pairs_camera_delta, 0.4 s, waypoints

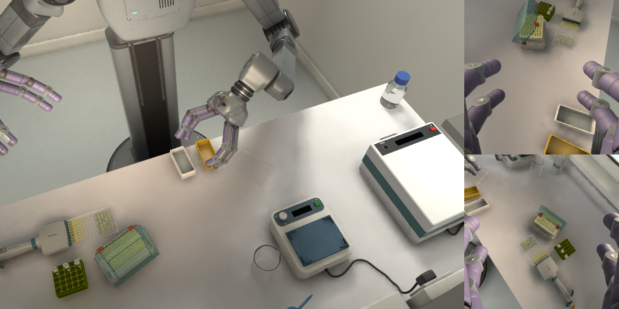R -455 -75 921, 66 66 35, -20 61 -77, 151, tips 22 -87 176, 22 87 176, -22 87 176, -22 -87 176. L -91 -17 1119, -61 78 17, -69 -62 36, 103, tips 22 61 176, 22 -61 176, -22 -61 176, -22 61 176. Camera 1123, 6 -57 -82

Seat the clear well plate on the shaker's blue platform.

R: position x=+0 y=+0 z=+0 | L: position x=-96 y=+39 z=+10 rotation rx=+0.4 ry=+4.7 rz=+3.3 grip=+1 thumb thumb_x=+0 thumb_y=-1 thumb_z=+1 index index_x=+0 index_y=-1 index_z=+0 middle middle_x=+0 middle_y=-1 middle_z=+0 ring ring_x=+0 ring_y=+1 ring_z=+0
